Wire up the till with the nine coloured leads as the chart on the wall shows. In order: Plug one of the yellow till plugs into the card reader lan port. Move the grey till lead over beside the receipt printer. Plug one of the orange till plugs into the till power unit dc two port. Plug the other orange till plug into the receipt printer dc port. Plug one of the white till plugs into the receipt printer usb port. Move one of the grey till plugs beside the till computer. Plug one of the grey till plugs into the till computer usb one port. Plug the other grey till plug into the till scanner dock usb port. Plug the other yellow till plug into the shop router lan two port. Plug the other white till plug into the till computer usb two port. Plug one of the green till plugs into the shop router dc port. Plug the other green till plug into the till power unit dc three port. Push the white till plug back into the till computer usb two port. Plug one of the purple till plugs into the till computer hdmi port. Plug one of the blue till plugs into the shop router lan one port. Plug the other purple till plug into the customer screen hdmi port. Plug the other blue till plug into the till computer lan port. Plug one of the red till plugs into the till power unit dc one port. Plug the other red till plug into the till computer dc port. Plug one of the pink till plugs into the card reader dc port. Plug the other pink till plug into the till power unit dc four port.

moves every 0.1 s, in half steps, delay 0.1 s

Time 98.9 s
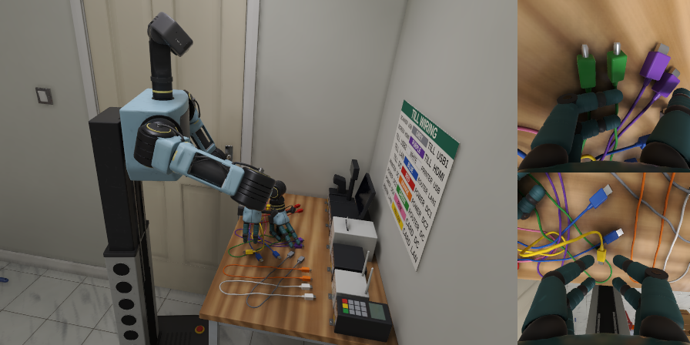C525 R505681495500600500495500400024t519480631i519520631m481520631r481480631e504594426 L537705525516597479557474422062t518592615i519514610m481514610r481592615e459637567

R498500501
R498502501
R497512507493504490500
R495526511484508480500
R494536516477510470500
R495542518473512465500
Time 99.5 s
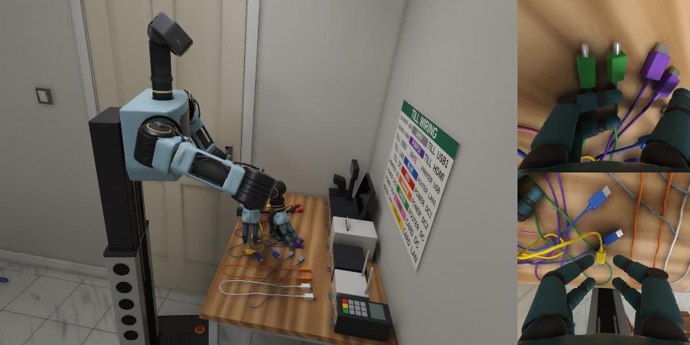C525 R505683496506600495492495400024t519480631i519520631m481520631r481480631e505596432 L537705525516597480557474422062t518592615i519514610m481514610r481592615e459637567

R502548513477512470500
R508556504484510477500
R518554495491506487500
R525546490
R523528491
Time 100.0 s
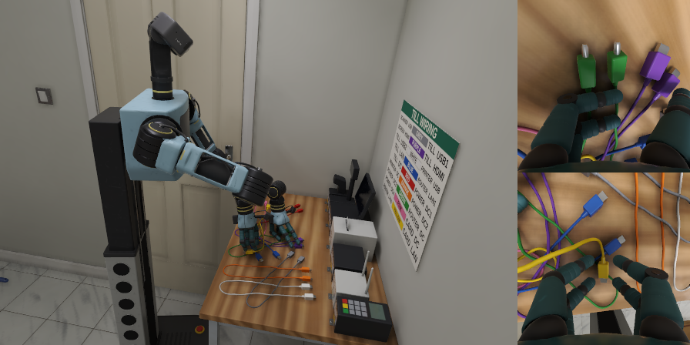C525 R507694497521596480484484403024t519480631i519520631m481520631r481480631e503602443 L537705525516597479557474422062t518592615i519514610m481514610r481592615e459637566

R514514495
hold
hold
hold
Rt500506500i500496500m500496500r500505500 Li500490509
Ri500495500m500495500
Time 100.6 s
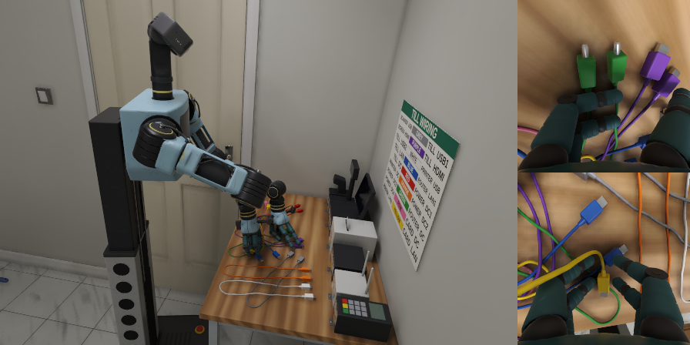C525 R510696496522596480484484403024t519480631i519520631m481520631r481480631e503603443 L537705525516597479557474422062t518592615i519514610m481514610r481592615e459637566

Rt500506500m500495500r500506500
Rt500506500i500495500m500495500r500506500
Rt500506500i500495500m500495500r500506500
Rt500506500i500495500m500500499r500500499
Rt500506499i500495500m500500499r500500499 Li500491509
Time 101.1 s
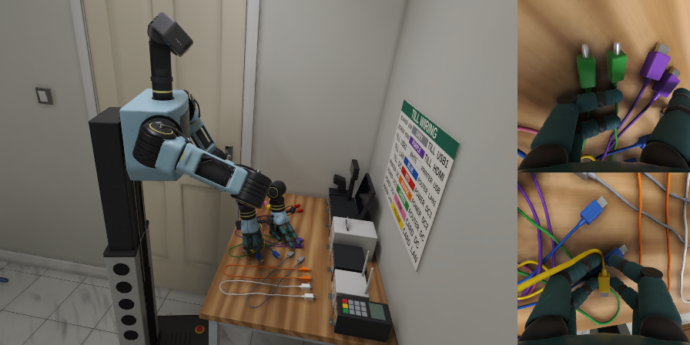C525 R510696496522596480484484403006t519490632i519513631m481516632r481486632e503603443 L537705525516597479557474422062t518592615i519514610m481514610r481592615e459637566

Rt500506499i500495500
Rt500506500i500495500
Rt500506500i500494500
Rt500506499i500496499
Rt500513493i500481491m500484494r500517493
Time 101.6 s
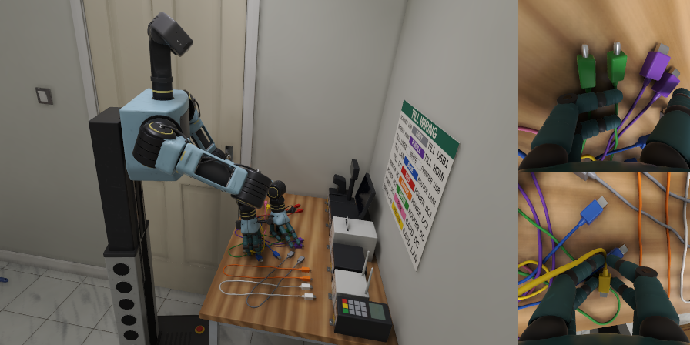C525 R510696496522596480484484403000t519494633i519511633m481517631r481485631e503603443 L537705525516597479557474422062t518592615i519514610m481514610r481592615e459637566

Rt500524485i500466478m500468483r500532482
Rt500528481i500460471m500463477r500537476
Rt500523485i500466478m500469483r500530482
Rt500517490i500475486m500478489r500522489
Rt500516491i500476487m500479490r500520490
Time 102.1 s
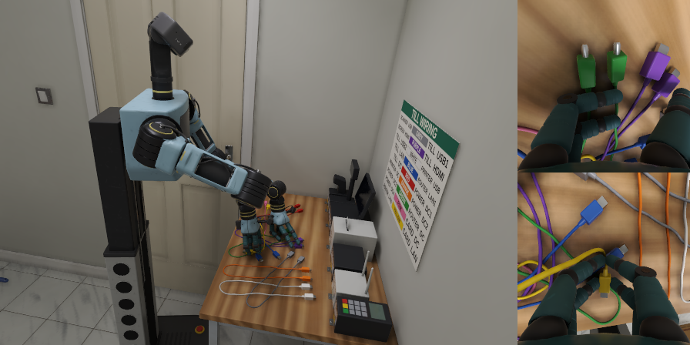C525 R510696496522596480484484403000t519495632i519510632m481515631r481488630e503603443 L537705525516597479557474422062t518592615i519514610m481514610r481592615e459637566

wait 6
R501490502506502508500
R503478501513504515500
R506466501520508522500
R507462500525508526500t500518490i500474485m500476489r500523489
R508460502525510526500t500521488i500470482m500472486r500527486
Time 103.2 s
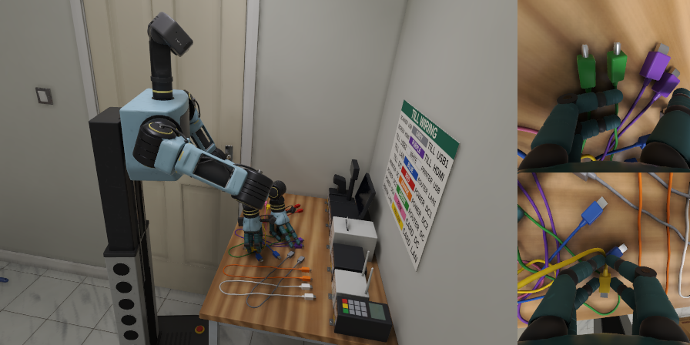C525 R510691496509599491481493402000t519495632i519510632m481515631r481488631e504601436 L537705525516597479557474422062t518592615i519514610m481514610r481592615e459637566

R507462503524510525500t500524485i500466478m500468482r500531482
R506474501519508516500t500526483i500463474m500465479r500534478
Rt500528481i500460470m500462475r500537475
hold
R498498501t500523486i500468479m500469483r500529483
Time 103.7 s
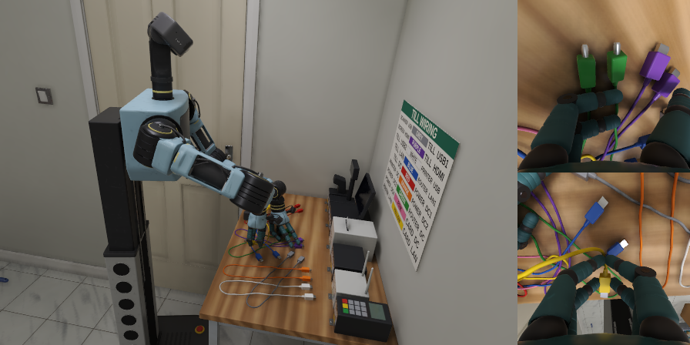C525 R511687497500600500478501403000t519496632i519509632m481515631r481488631e504599428 L537705525516597479557474422062t518592615i519514610m481514610r481592615e459637567

Rt500517491i500476487m500478490r500521490
Rm500479490r500520490
R500488500501506504500i500476487
R501462502504520517500t500517491
R505430504509538530500
R506400505517556542500t500518490i500474485m500476489r500523488
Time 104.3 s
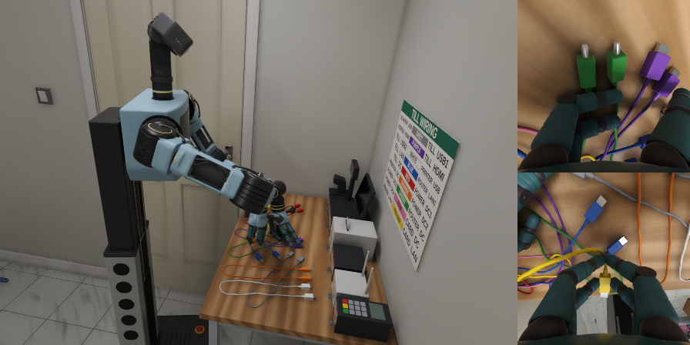C525 R511682497493600503469501405000t519495632i519510632m481515631r481488631e504597426 L537705525516597479557474422062t518592615i519514610m481514610r481592615e459637566

R507378507524566549500t500521488i500470482m500472486r500527485
R507368507530568550500t500523486i500466478m500468482r500531482
R507362507532564546500t500526483i500463474m500465478r500534478e480474429
R507362507534560542500t500528481i500460470m500462475r500537474e477472431
R506362508535554537500t500530478i500458465m500459470r500540470
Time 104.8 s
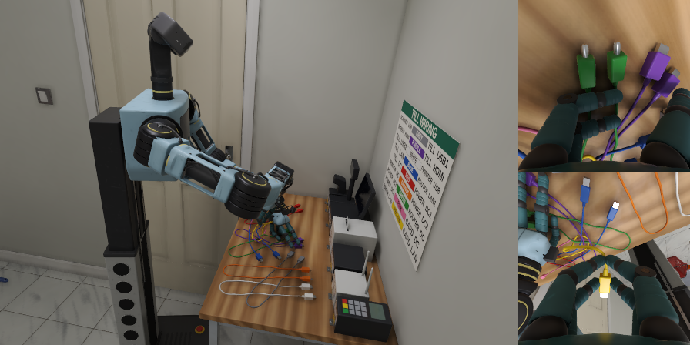C525 R512653499469589534427501432000t519496632i519509632m481515631r481488631e500592413 L537705525516597479557474422062t518592615i519514610m481514610r481592615e459637567

R506362508536550531500m500459471
R506362508537548528500i500458466
R504362509536546524500
R503362508536542521500e466478448
R502362506534538518500e468474454
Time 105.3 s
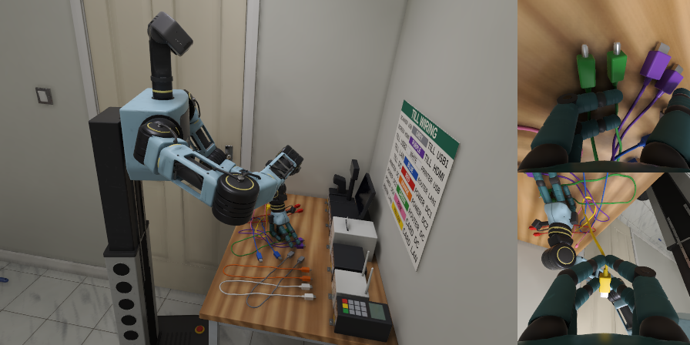C525 R513628502471573562410501457000t519496631i519508632m481515631r481489631e493588400 L537705525516597479557474422062t518592615i519513610m481515609r481592615e459637566

R501360504532532514500e472470459
R499358503530526511500e476472468 Li500491509
R498356501526522509500e480472475
R498358501523518508500t500529479e487468482 Le504498499
R498362501522516507500e490468485 Li500491508
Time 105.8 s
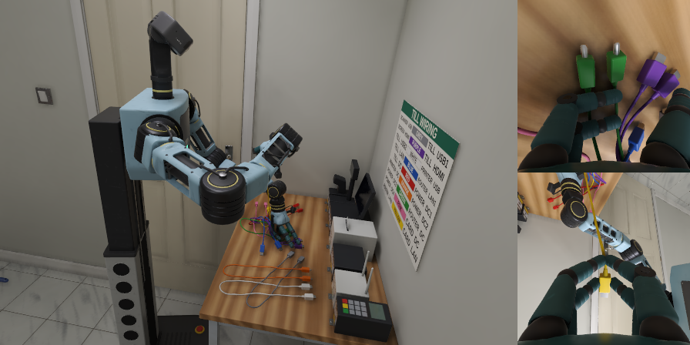C525 R514599502480557580403500475000t519499630i519508631m481515631r481488631e488581393 L537704525516597480557474422063t518592615i519513611m481515609r481592615e460636566

R498364504521514505500t500526481e494466492
R498364504521514505500
R498364504522514504500
R498364504522514504500
R498362504521514502500e501468502 Li500492508
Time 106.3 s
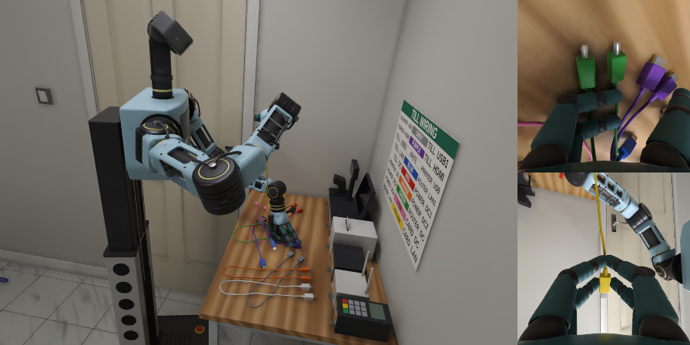C525 R514570503487544589401500486000t519499630i519508631m481515631r481488631e487575392 L537705525516597480557474422062t518592615i519513610m481515609r481592615e460636567

R498362504521514502500e502458506
R498362504521514502500t500522485i500465473m500464477r500534477
R497362502523516501500t500516490i500472482m500471485r500527485
R497362502523516501500t500516491i500473483m500473486r500526486
R497372502520514501500t500525482i500462468m500460472r500538472e506462513
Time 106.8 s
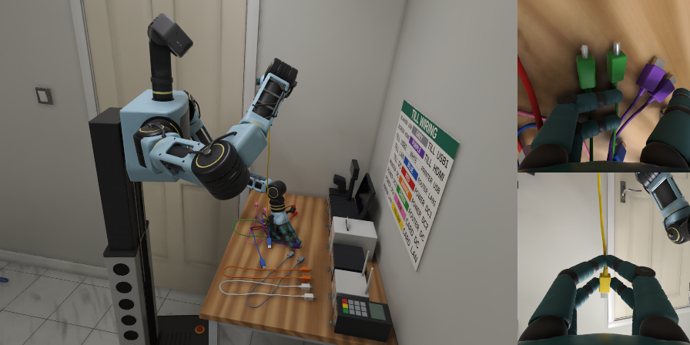C525 R514542503497530595400500497000t519498630i519508631m481515631r481488631e488567393 L537705525516597480557474422062t518592615i519513610m481514609r481592615e460637567

R497388502517512500500t500526481i500460466m500459470r500540470e505460514
R497418502514508500500
R497452502t500527481
Li500493508
hold
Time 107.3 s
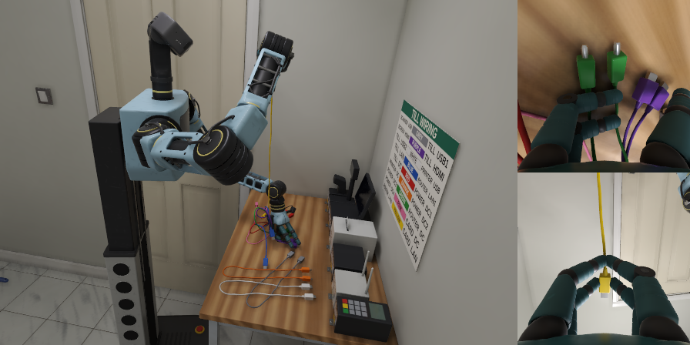C525 R514526504502522598400500502000t519499630i519508631m481515631r481488631e489561395 L537705525516597479557474422062t518592615i519514610m481515609r481592615e460637567

hold
hold
Li500492508
hold
hold
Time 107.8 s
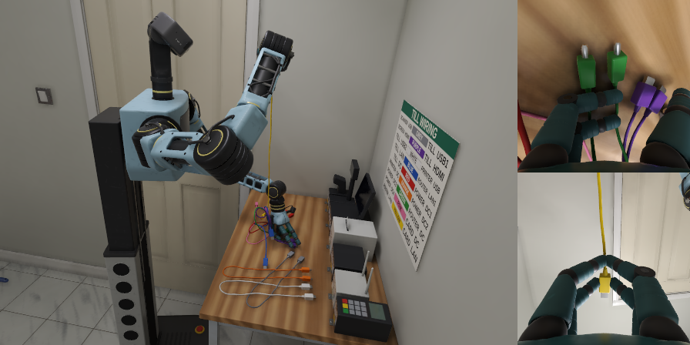C525 R514526504502521598400500502000t519499630i519508631m481515631r481488631e489561395 L537705525516597479557474422062t518592615i519514610m481514609r481592615e460637567

hold
Li500491509
hold
hold
Li500490509
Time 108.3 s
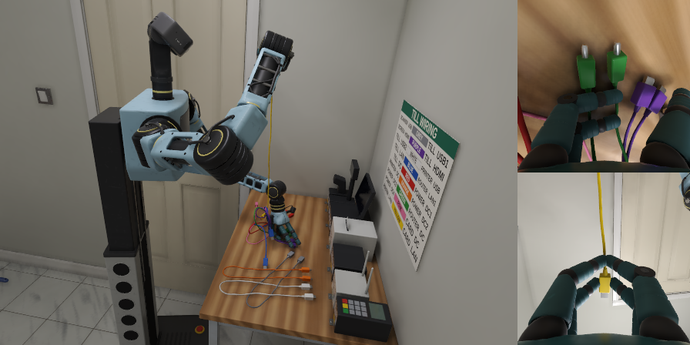C525 R514526504502521598400500502000t519499630i519508631m481515631r481488631e489561395 L537705525516597479557474422062t518592615i519514610m481514609r481592615e460637567

hold
hold
hold
Li500490509
hold
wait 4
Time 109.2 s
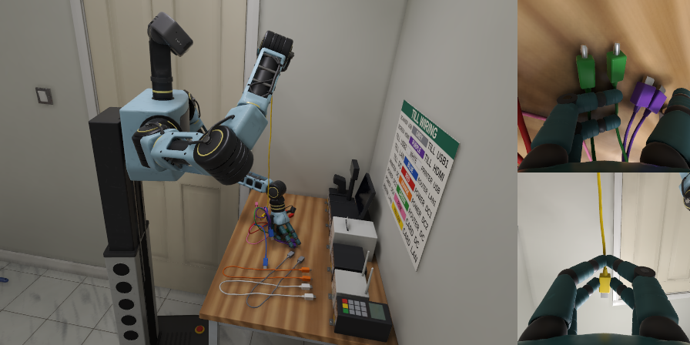C525 R514526504502521598400500502000t519499630i519508631m481515631r481488631e489561395 L537704525516597479557474422062t518592615i519513610m481514609r481592615e460637567

hold
hold
hold
hold
hold
hold
Li500491509
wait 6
Rt499525482i500461468m500460472r500538471
Rt499521487i500467477m500467480r500532480
R498494501t500515492i500474485m500475487r500524487
R498480501t500513494i500478488m500479490r500520490
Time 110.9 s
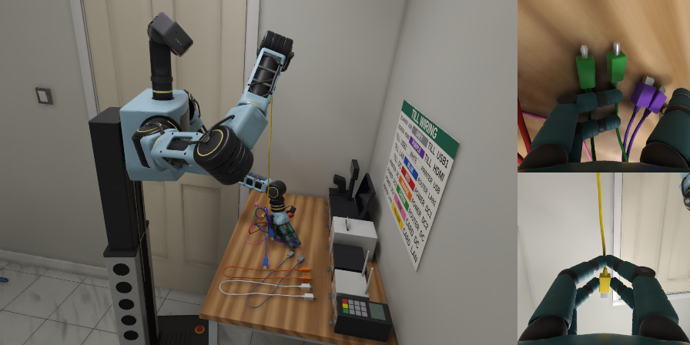C525 R514525503502521598400500502000t519498630i519508632m481515631r481488631e489561395 L537704525516597479557474422062t518592615i519513610m481514609r481592615e460637567

R497464499
R496450498
R497444495t500516491i500475485m500475488r500524488
R497440495t500517490i500472483m500473486r500526486
R497440495t500514493i500477488m500478490r500521490e503468518
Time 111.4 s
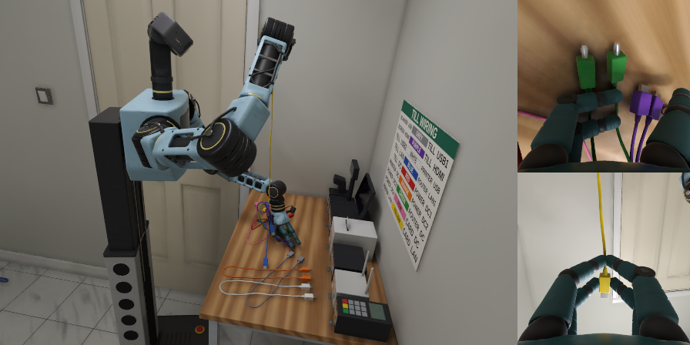C525 R514516503502522598400500502000t519498630i519508632m481515631r481488631e490557399 L537704525516597479557474422062t518592615i519513610m481514609r481592615e460637567

R497440495t500515491i500475485m500476488r500524487
R497440495t500518489i500471481m500471485r500528484
R497440495t500521487i500467477m500467481r500532481
R497440495500502500500t500523485i500463473m500464477r500535477
R495444496t500525482i500460468m500461473r500538472
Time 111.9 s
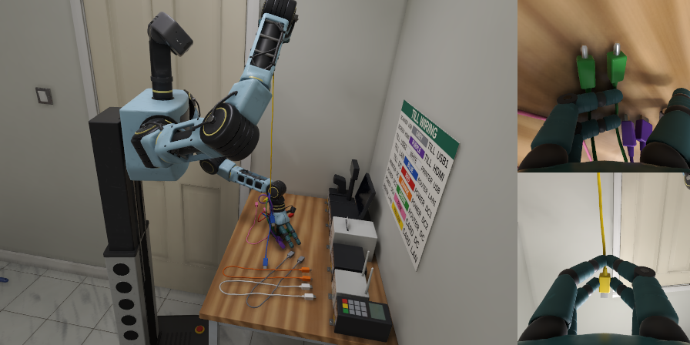C525 R514504501502522598400500502000t519499630i519508632m481515631r481488631e491550403 L537704525516597479557474422062t518592615i519513610m481514609r481592615e460637567

R496452498t500526481i500459466m500459471r500540470
R496468498
R497482499
hold
R498498501
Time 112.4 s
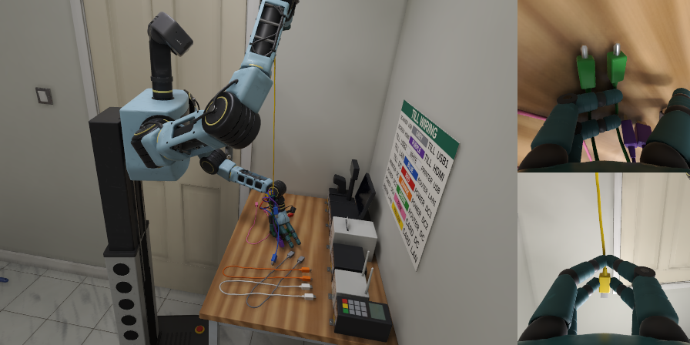C525 R514498501503522597400500503000t519499630i519508632m481514631r481488631e491546406 L537704525516597479557474422063t518592615i519513610m481515609r481592615e460637567

R498498501
R498500501
hold
hold
hold
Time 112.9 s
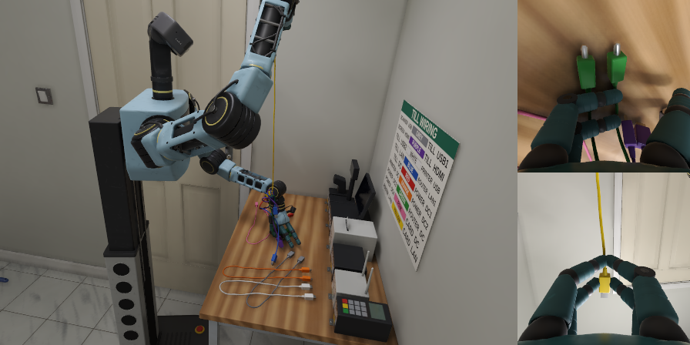C525 R514498501503522598400500503000t519499630i519508632m481514631r481488631e491547406 L537704525516597479557474422062t518592615i519513610m481515609r481592615e460637567

Ri500459467m500460472r500539471
Rt500521487i500465476m500466480r500533479 Li500491508
Rt500515491i500473483m500474486r500525486
Rt500513493i500476486m500478489r500522489 Li500492508
Rt500514492i500474485m500476488r500524488
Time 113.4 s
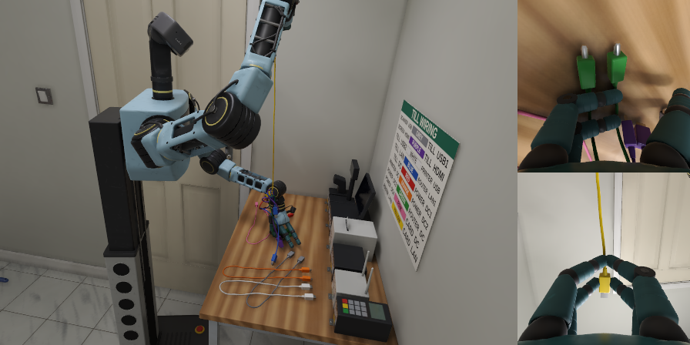C525 R514498501503522598400500503000t519499630i519509632m481515631r481488631e491547406 L537704525516597479557474422063t518592615i519513610m481515609r481592615e460637567

Rt500517490i500470481m500472485r500528484
Rt500520487i500466477m500468481r500532480
Rt500523485i500463473m500464477r500535476
Rt499524484i500462471m500463476r500537475
Rt499521486i500465475m500466479r500533479
Rt500519488i500467477m500468481r500531481 Li500493508
Rt500522485i500463473m500464477r500535477
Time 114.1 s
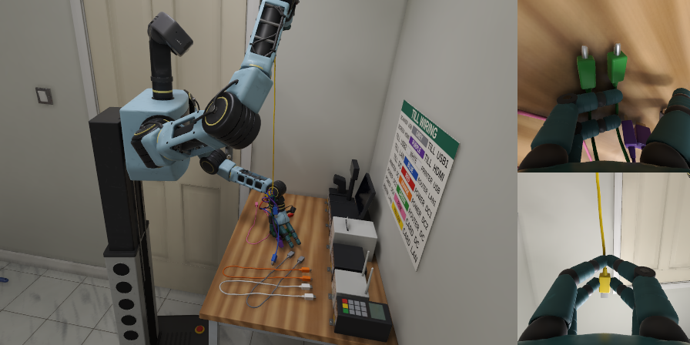C525 R514498501503522598400500503000t518499630i519508632m481515631r481488631e491547406 L537704525516597479557474422062t518592615i519513610m481515609r481592615e460637567

Rt500524483i500460469m500461474r500538473
Rt500526481i500458466m500459471r500540470
hold
Rt500525482i500459467m500460472r500539471 Li500492508
Rt500520487i500465475m500466479r500533479
Rt500515492i500472484m500474487r500525487
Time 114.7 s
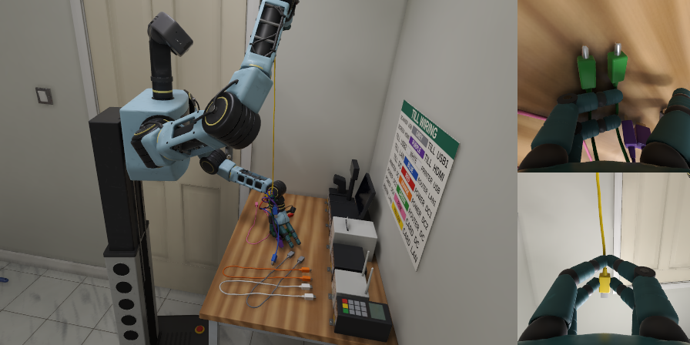C525 R514498501503522598400500503000t519500630i519509632m481514631r481488631e491547406 L537705525516597479557474422062t518592615i519514610m481515609r481592615e460637567

Rt500512494i500477487m500479490r500521490
Rt500514492i500474485m500476488r500524488
Rt500517490i500470481m500472485r500528484
Rt500519488i500467478m500469482r500531481 Li500491509
Rt500521487i500465476m500467480r500533479
Rt500523485i500462472m500464477r500536476
Rt500525483i500460468m500461473r500539472
Rt499526481i500458465m500459471r500540470
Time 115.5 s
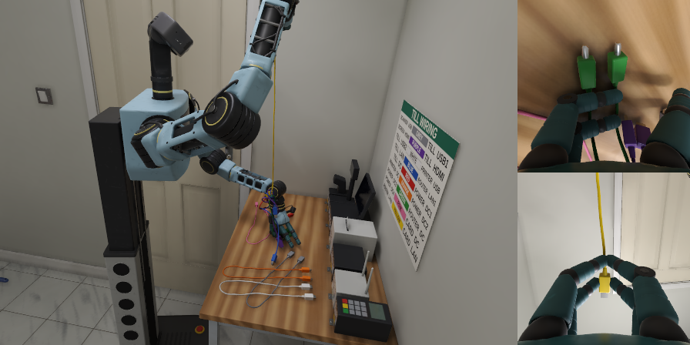C525 R514498501503522598400500503000t519500630i519509632m481514631r481488631e491547406 L537704525516597479557474422062t518592615i519514610m481515609r481592615e460637567

hold
Li500490509
Rt500520487i500464474m500466479r500534478
Rt500515491i500471482m500473486r500527485
Rt500513493i500475485m500477489r500523488
Rt500512494i500477487m500479490r500521490
Rt500515492i500472484m500474487r500525487 Li500491509
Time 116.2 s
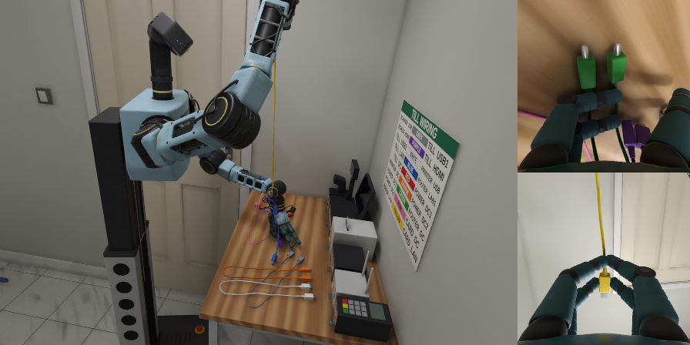C525 R514498501503522598400500503000t519499630i519509632m481515631r481488631e491547406 L537704525516597479557474422063t518592615i519513611m481515609r481592615e460637567

Rt500518489i500468480m500470484r500529483
Ri500468479m500469483r500530482 Li500492508
Rt500521486i500464475m500466479r500534478
Rt500523484i500461470m500462475r500537474
Rt500525482i500458466m500459471r500540470
Ri500458465m500459470
Rt500525482
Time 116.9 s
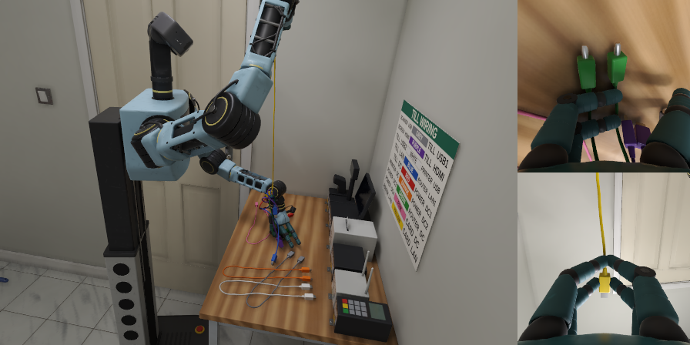C525 R514498501503522598400500503000t519500629i519509632m481514631r481488631e491547406 L537704525516597479557474422063t518592615i519513610m481515609r481592615e460637567

Li500493508
Rt500523485i500461470m500462475r500537474
Rt500520487i500464474m500466479r500534478
Rt500517490i500468479m500470483r500530483
Rt500515492i500471483m500474487r500526486
Rt500517489i500468479m500470483r500530482 Li500492508
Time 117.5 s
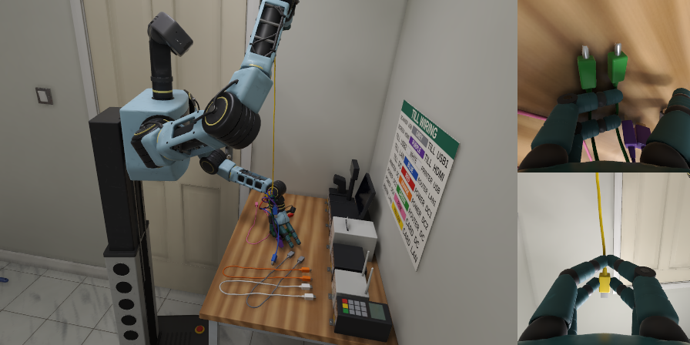C525 R514498501503522598400500503000t519500630i519509632m481514631r481488631e491547406 L537704525516597479557474422062t518592615i519514610m481515609r481592615e460637567

Rt500520486i500464474m500466479r500534478
Rt500523484i500461470m500463475r500537474
Rt500525482i500458466m500460471r500540470
Ri500458465m500459470 Li500491509
hold
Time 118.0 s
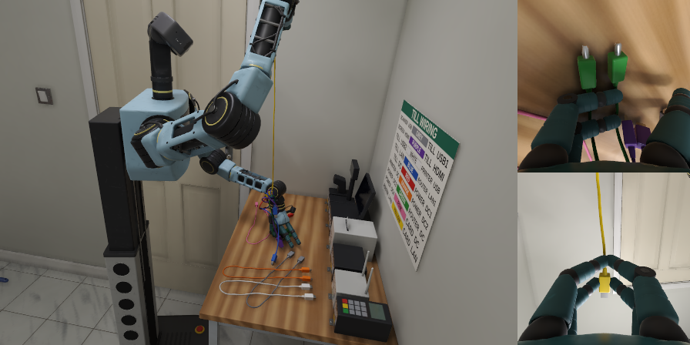C525 R514498501503522598400500503000t519501629i519509632m481514631r481488631e491547406 L537704525516597479557474422062t518592615i519513610m481515609r481592615e460637567

hold
hold
Li500490509
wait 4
R492496481506500498500e492510481
R487494460513500498500e484522463
R482492439519500499500
R482492428522500500500
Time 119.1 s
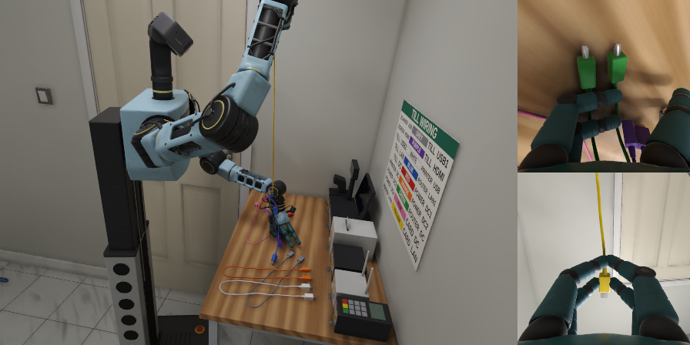C525 R513497496503516599400500503000t519501629i519509632m481514631r481488631e489549401 L537704525516596479557474422063t518592615i519513611m481515609r481592615e460637567

R479492424524498500500 Li500491509
R479490424526498499500 Li500492508
R479490424526498499500e480558458
R479490424524500500500e488560469 Li500493508
R479490424524500500500e493566476 Li500493507
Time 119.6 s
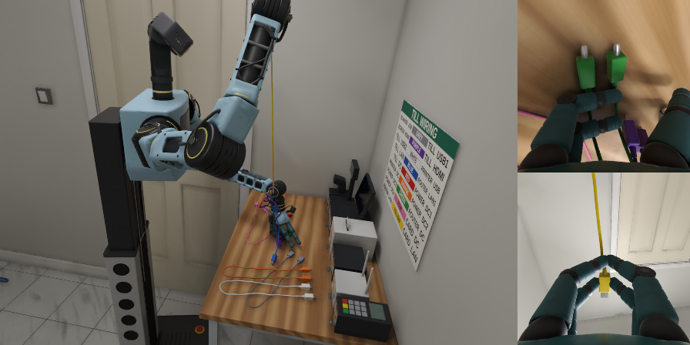C525 R509496480503499600400500503000t519501629i519509632m481514631r481488631e484561391 L537704525516597479557474422063t518592615i519513611m481516607r481592615e460637567

R480490426524500500500e495564482 Li500494507
R482490432523498498500e491554484
R483490441520498498500e491546487
R487492460e495530493
Re503518501 Li500494506
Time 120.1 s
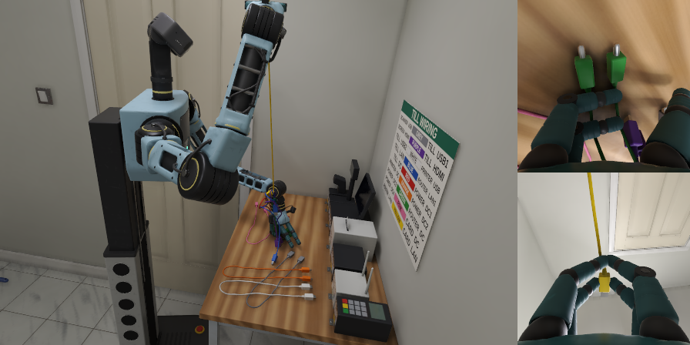C525 R506494466503484599400500503000t519501629i519509632m481514631r481488631e482572387 L537704524516597479557474422063t518592615i519513611m481517606r481592615e460637567

hold
hold
R497496502 Li500494505
hold
R497498502
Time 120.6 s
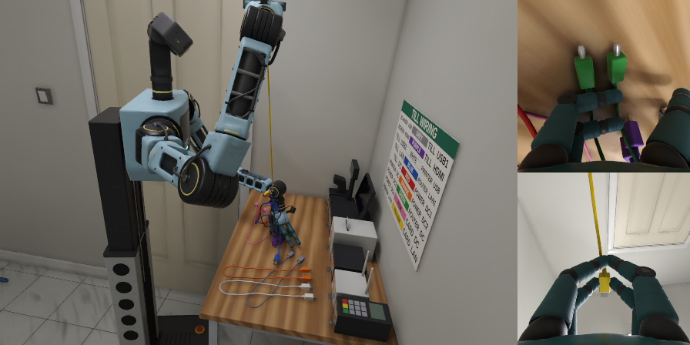C525 R505494465502483598400500503000t519501629i519509632m481514631r481488631e482573387 L537704524516597479557474422062t518592615i519513610m481517606r481592615e460637567

R494510499498500501500 Li500493506
R493524493496500501500e502520499 Li500493507
R491538487493500500500e500532500 Le500498500
R491548484490500500500e501540502
R490554482487500499500e492534496
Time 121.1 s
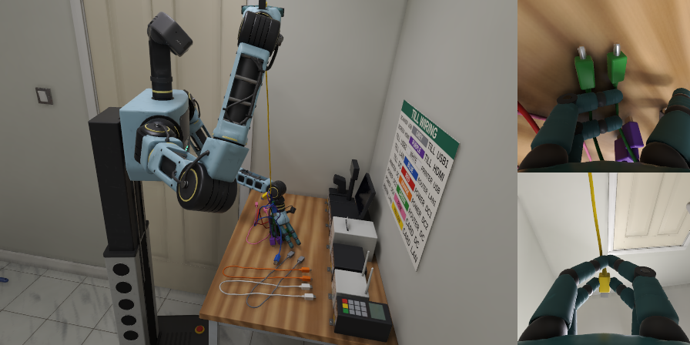C525 R504499463503486599400500503000t519501629i519509632m481514631r481488631e482577387 L537705524516597480557474422062t518592615i519514610m481515608r481592615e460637567

R490556482486500500500e488536494
R490552485486500500500e494534499
R491546487488498501500
R493532493491498501500 Li500493508
hold
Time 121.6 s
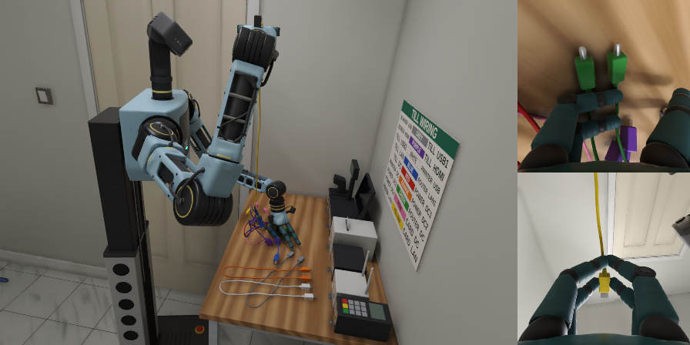C525 R503510459503494600400500503000t519501629i519509632m481514631r481488631e480584386 L537705524516597480557474422062t518592615i519514610m481515609r481592615e460637567

hold
Li500492508
hold
R499498503 Li500491509
Li500490509
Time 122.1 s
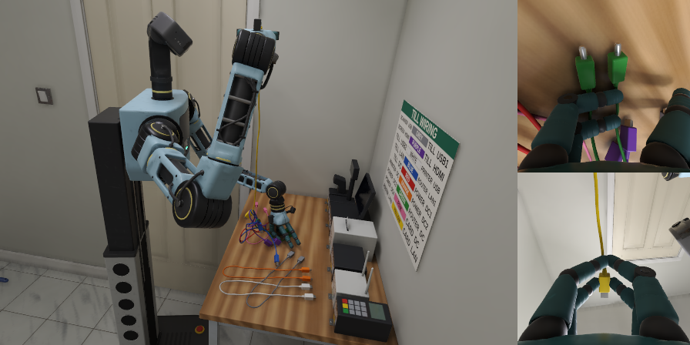C525 R503511459502495600400500502000t519501629i519509632m481514631r481488631e480584386 L537705524516597480557474422062t518592615i519514610m481515609r481592615e460637567

hold
hold
Li500489510
hold
hold
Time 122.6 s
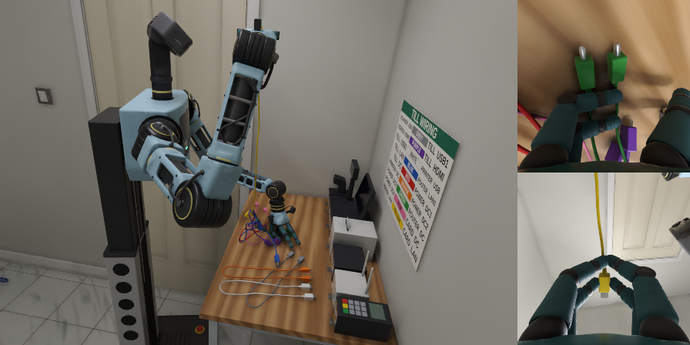C525 R503511459502495600400500502000t519501629i519509632m481514631r481488631e480584386 L537705524516597480557474422062t518592615i519513610m481514610r481592615e460637567

hold
Li500489509
hold
hold
Li500490509
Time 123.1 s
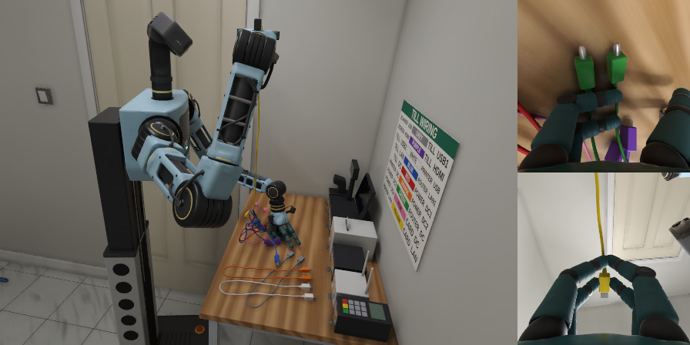C525 R503511459502495600400500502000t519501629i519509632m481514631r481488631e480584386 L537705524516597480557474422063t518592615i519513610m481514610r481592615e460637567

Li500491509
hold
Li500492508
hold
Li500493508
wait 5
Li500492509
Li500491509
hold
Li500490509
hold
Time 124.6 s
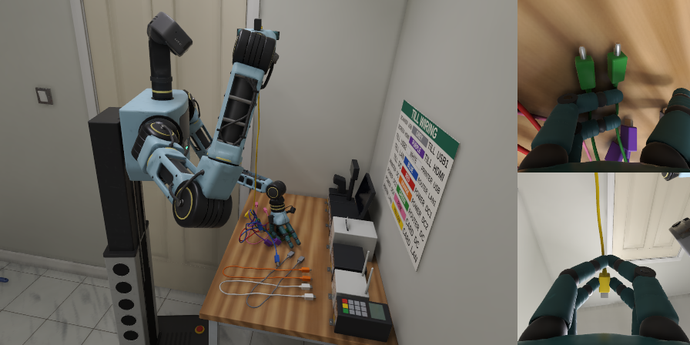C525 R503511459502495600400500502000t519501629i519509632m481514631r481488631e480584386 L537705524516597480557474422062t518592615i519514610m481514610r481592615e460637567

hold
Li500489510
hold
hold
Li500488510
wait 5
Li500489509
hold
Li500490509
hold
Li500491509
Li500491508
Li500492508
hold
hold
Li500493508
hold
hold
hold
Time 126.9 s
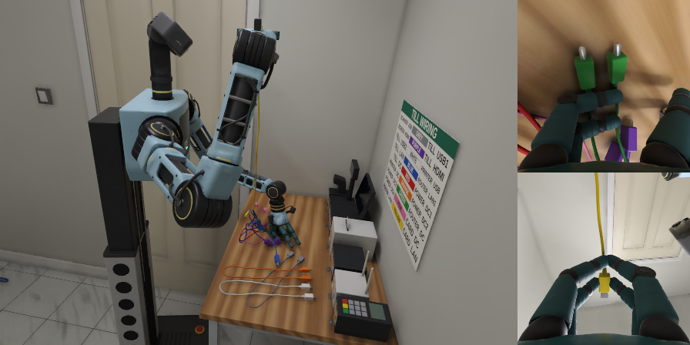C525 R503511459502495600400500502000t519501629i519509632m481514631r481488631e480584386 L537705524516597480557474422062t518592615i519514610m481514609r481592615e460637567

hold
R498520518494500499500 Li500491509
R500542534490500500500
R500570556483500500500 Li500490509
R501592568478500500500e488524496
R499610569476500500500e481528494
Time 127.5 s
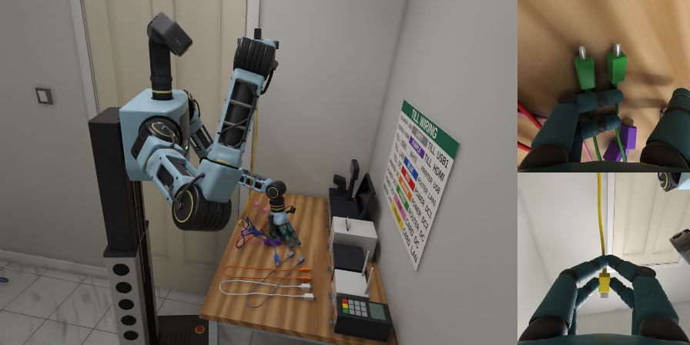C525 R503523467502504600400500502000t519501629i519509632m481514631r481488631e479587386 L537705524516597480557474422062t518592615i519514610m481514610r481592615e460637567

R497620563474500501500e473532489 Li500489510
R495626545476500500500e465540488
R493630529478500500500e455550487 Li500488510
R491632504480500499500
R489632484481500501500 Li500488510
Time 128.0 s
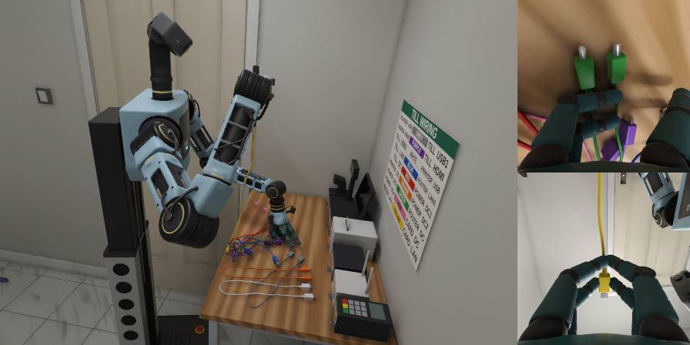C525 R503547474503517598400500503000t519501629i519509632m481514631r481488631e471597384 L537705524516597479557474422062t518592615i519513610m481514610r481592615e460637567

R487628463481500501500
R486624449483500500500 L496504505
R490618436481504501500 L496482505
R494616431480510502500e419574527 L496456505i500489509
R503614430473520504500e416556522 L498422504499502503500i500493507
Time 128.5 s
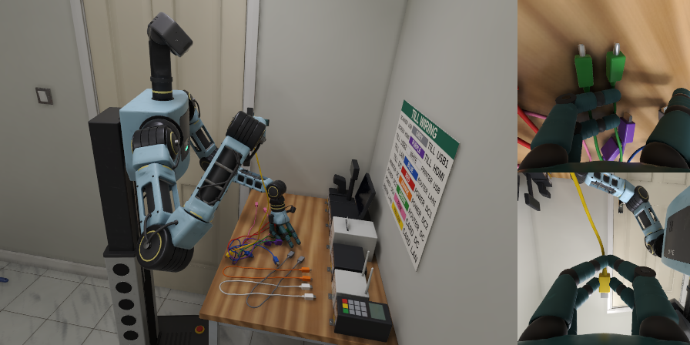C525 R501572463505528596400500505000t519501629i519509632m481514631r481488631e456617388 L537702525516597480557474422069t518592615i519507616m481514610r481592615e459637568

R513612430469532504500e416542519 L499396506501508502500i500503498
R527610433461546507500e420526511 L500386517502526503500i500508494
R539608437458556510500e427512504 L503390532506546505500i500507494
R548606440454564515500 L509416548509568506500i500505496
R552604442455568519500 L511442558512584506500
